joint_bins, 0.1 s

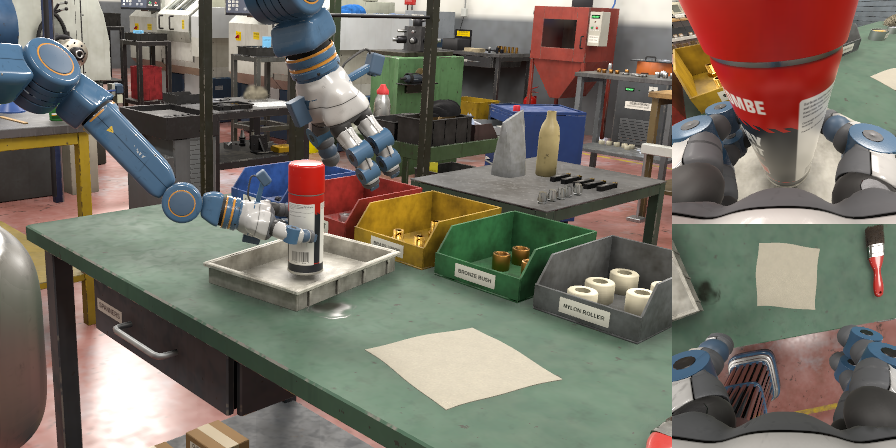R joints 11 12 -4 115 140 -27 -64, 479 -341 303, 41 -12 -90, -22 -97 2, 95, tips 0 -59 116, 16 58 118, -15 58 117. L joints 19 82 22 73 125 34 -101, 708 21 93, 80 -56 -22, -58 -82 0, 59, tips 0 41 116, 15 -40 117, -15 -41 118. Torso joints 305. Camera -192 -1044 486, 65 71 -26, 74 -67 3

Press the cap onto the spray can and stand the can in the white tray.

128 128 128 128 128 128 128 212 128 128 128 128 128 128 128 128 128 128 130 128 126 127 128 129 99 128 128 128 128 128 128 128 128 128 128
